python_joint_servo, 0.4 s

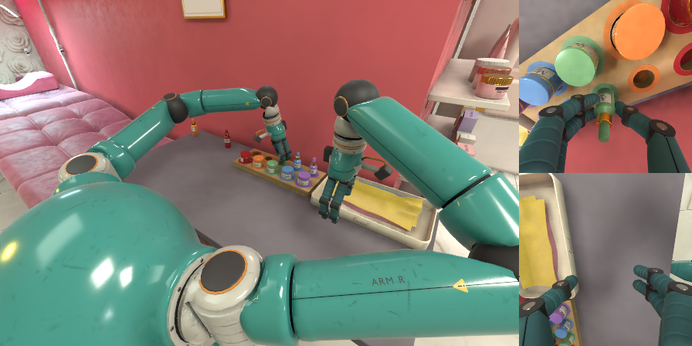R joints 130 93 -58 122 115 -106 -116, 426 -261 143, 9 -1 -100, -100 0 -9, 79, tips 0 -49 146, 12 47 146, -12 47 147. L joints 134 48 -81 76 -84 81 117, 657 43 56, 23 -13 -96, 50 87 0, 19, tips 0 19 145, 12 -18 146, -12 -17 146. Torso joints 252. Base. Camera -10 -379 503, 65 52 -55, 61 -79 -2
right.servo_j([2.269, 1.620, -1.015, 2.121, 2.005, -1.846, -2.024])
right.gripper.move(0.079)
right.move_thumb(0.000, -0.049, 0.146)
right.move_index(0.012, 0.047, 0.146)
right.move_middle(-0.012, 0.047, 0.147)
left.servo_j([2.339, 0.843, -1.406, 1.319, -1.474, 1.407, 2.050])
left.gripper.move(0.019)
left.move_thumb(0.000, 0.019, 0.145)
left.move_index(0.012, -0.018, 0.146)
left.move_middle(-0.012, -0.017, 0.146)
torso.move(0.252)
base.move(0.000, 0.000, 0.000)

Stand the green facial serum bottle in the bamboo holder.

right.move_thumb(0.000, -0.048, 0.146)
right.move_index(0.012, 0.048, 0.146)
left.servo_j([2.333, 0.843, -1.407, 1.322, -1.477, 1.401, 2.051])
left.gripper.move(0.005)
left.move_thumb(0.000, 0.012, 0.143)
left.move_index(0.012, -0.013, 0.144)
left.move_middle(-0.012, -0.009, 0.144)
